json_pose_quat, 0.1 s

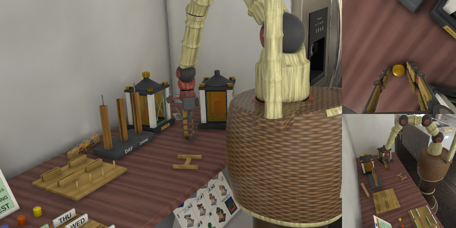R 569 -240 23, 0 0 -100, 69 -72 0, 50. Base. Camera -476 1175 697, 60 -74 -31, -79 -61 -7
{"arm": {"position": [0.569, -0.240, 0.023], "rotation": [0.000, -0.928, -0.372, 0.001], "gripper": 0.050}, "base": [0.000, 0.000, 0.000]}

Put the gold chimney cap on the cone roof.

{"arm": {"gripper": 0.023}}
